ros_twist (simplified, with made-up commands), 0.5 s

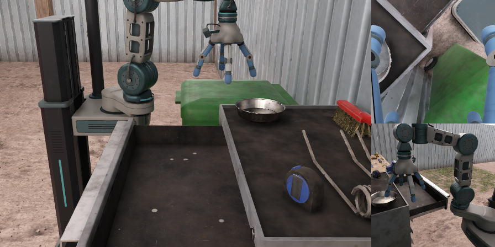R 453 -223 1076, 0 0 -100, 0 100 0, 160, tips 0 -93 158, 93 0 158, 0 93 158, -93 0 158. Camera 316 -1369 1339, 1 93 -36, 100 -1 1

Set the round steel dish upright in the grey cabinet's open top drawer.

twist: {linear: {x: -0.001, y: -0.011, z: -0.005}, angular: {x: -0.04, y: -0.16, z: -0.14}}
gripper: {position: 0.141}
thumb: {thumb_x: 0.000, thumb_y: 0.028, thumb_z: -0.001}
index: {index_x: -0.027, index_y: 0.000, index_z: -0.001}
middle: {middle_x: 0.000, middle_y: -0.027, middle_z: -0.001}
ring: {ring_x: 0.027, ring_y: 0.000, ring_z: -0.001}
